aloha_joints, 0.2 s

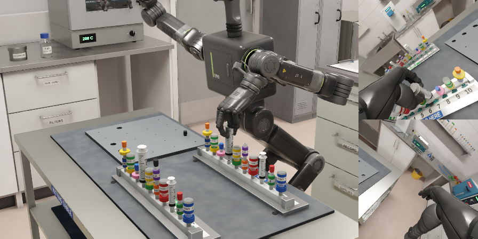R joints 149 65 -79 89 -84 115 -154, 369 -394 1273, 0 0 -100, 100 0 0, 96, tips 15 -12 123, 21 106 124, 4 106 125, -13 107 122, -28 104 102. L joints 129 95 -100 103 87 -74 10, 426 514 998, 2 -2 -100, -100 -3 -2, 14, tips 15 -32 124, 24 -60 125, 6 -61 125, -10 -43 56, -22 -42 51. Torso joints 212. Base. Camera 1241 1654 1534, -46 -82 -33, -87 50 -2
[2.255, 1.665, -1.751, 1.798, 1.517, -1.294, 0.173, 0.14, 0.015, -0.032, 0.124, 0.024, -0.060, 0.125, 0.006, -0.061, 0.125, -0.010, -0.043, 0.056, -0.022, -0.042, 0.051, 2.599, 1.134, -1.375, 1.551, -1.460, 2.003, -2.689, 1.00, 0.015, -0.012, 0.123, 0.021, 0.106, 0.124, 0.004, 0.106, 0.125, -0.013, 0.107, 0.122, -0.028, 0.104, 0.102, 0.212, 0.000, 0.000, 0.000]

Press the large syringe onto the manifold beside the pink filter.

[2.246, 1.676, -1.757, 1.813, 1.506, -1.275, 0.190, 0.01, 0.017, -0.058, 0.113, 0.021, -0.045, 0.119, 0.005, -0.048, 0.119, -0.010, -0.043, 0.056, -0.022, -0.042, 0.051, 2.599, 1.134, -1.375, 1.551, -1.460, 2.003, -2.689, 1.00, 0.015, -0.012, 0.123, 0.021, 0.106, 0.124, 0.004, 0.106, 0.125, -0.013, 0.107, 0.122, -0.028, 0.104, 0.102, 0.212, 0.000, 0.000, 0.000]
